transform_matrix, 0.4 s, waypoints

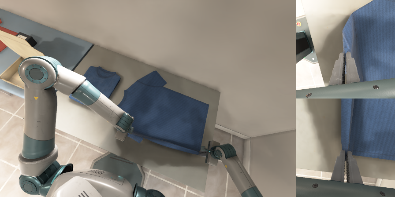R 377 -537 61, 0 0 -100, 99 -11 0, 6. L 359 -22 143, 0 0 -100, 99 -11 0, 5. Base. Camera 228 -108 983, 43 2 -90, 26 -96 10
right matrix: 0.111 0.994 0.002 0.377 0.994 -0.111 0.004 -0.537 0.004 0.002 -1.000 0.061; gripper: 0.006
left matrix: 0.114 0.993 -0.002 0.359 0.993 -0.114 0.000 -0.022 0.000 -0.002 -1.000 0.143; gripper: 0.005
base: 0.000 0.000 0.000

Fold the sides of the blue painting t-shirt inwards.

right matrix: 0.110 0.994 0.000 0.407 0.994 -0.110 0.003 -0.540 0.003 0.000 -1.000 0.071; gripper: 0.007
left matrix: 0.114 0.993 0.000 0.450 0.993 -0.114 0.002 -0.032 0.002 0.000 -1.000 0.174; gripper: 0.007
